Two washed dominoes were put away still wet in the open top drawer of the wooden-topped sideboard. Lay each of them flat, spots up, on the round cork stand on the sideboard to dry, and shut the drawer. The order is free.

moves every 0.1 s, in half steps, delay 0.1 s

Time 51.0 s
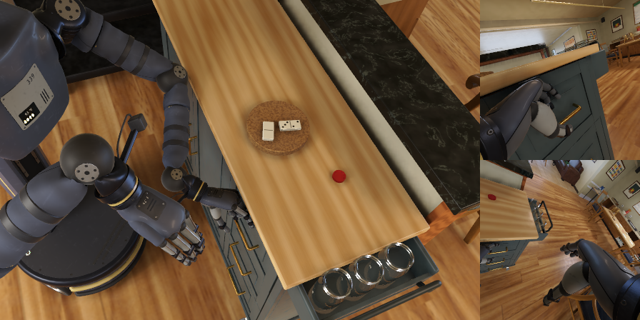C559 R482685317500600500592500461096t515488623i521606624m504606625r487607622l472604602e401681294 L520781360550575456418556503041t515493624i515416626m507456574r490460566l479461559e468745461

hold
Li499496500
L506502502i499495499
Li499494499
L504502500i499493499
L493500491
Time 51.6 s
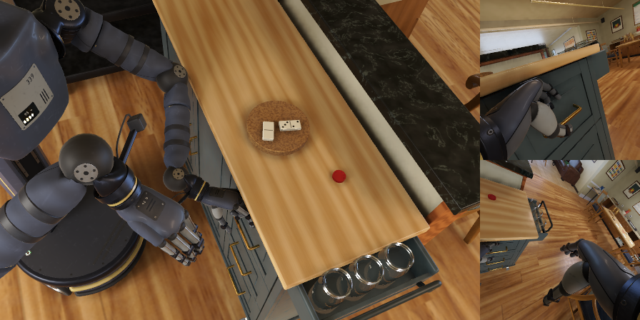C559 R482685317500600500592500461096t515488623i521606624m504606625r487607622l472604602e401681294 L521781360550575456418557503040t515492624i515418625m507456574r490460566l479461559e469745461

L479500478i499492500
L461500462e490506466
L451500451i500502501e486506455
L444500447i500504500e482510449
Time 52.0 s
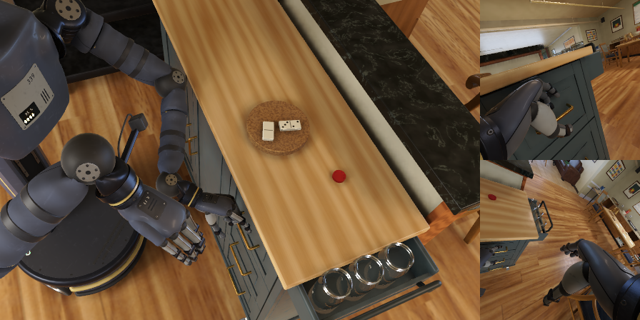C559 R483686317500600500592500462096t515488623i521606624m504606625r487607622l472604602e401681294 L517781355550575456417556503044t515492624i514410625m507456574r490460566l479461559e467746457

L442502446e480512448
L448500453e481510453
L458498461e482506460
L467500469
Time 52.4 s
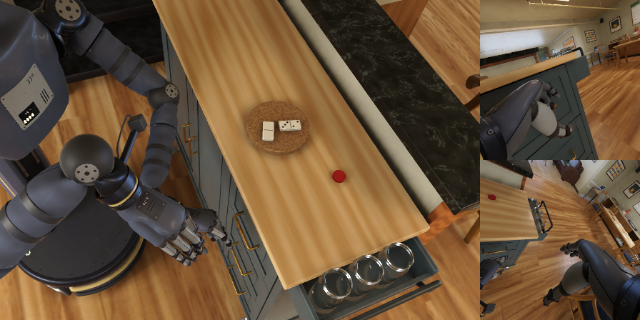C559 R482686317500600500592500461096t515488623i521606624m504606625r487607622l472604602e400681293 L504781343550575456417556503043t515493624i514414625m507456574r490460566l479461559e463748446

R499500502 L475500477
L486500488
hold
hold
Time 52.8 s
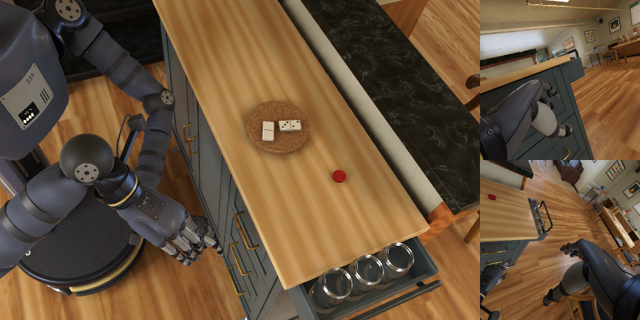C559 R482686317500600500592500461096t515488623i521606624m504606625r487607622l472604602e400681293 L499781339550575456418557503043t515493624i514414625m507456574r490460566l479461559e460749441

hold
hold
hold
hold
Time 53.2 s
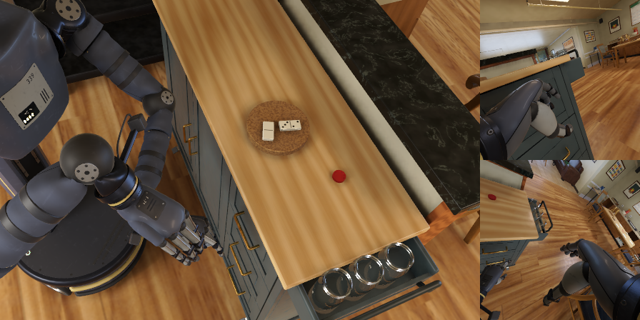C559 R482686317500600500592500461096t515488623i521606624m504606625r487607622l472604602e400681293 L499781339550575456418556503043t515493624i514414625m507456574r490460566l479461559e460749441

hold
hold
hold
hold
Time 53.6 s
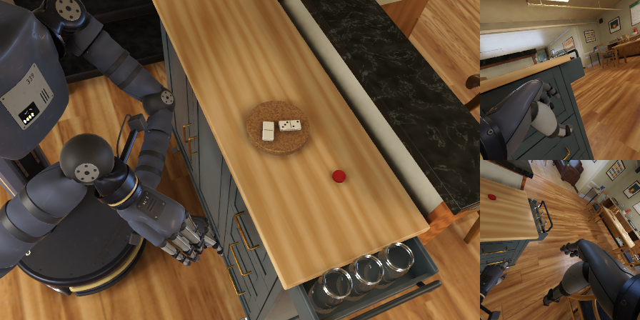C559 R482686317500600500592500461096t515488623i521606624m504606625r487607622l472604602e400681293 L499781339550575456417556503043t515493624i514414625m507456574r490460566l479461559e460749441

done
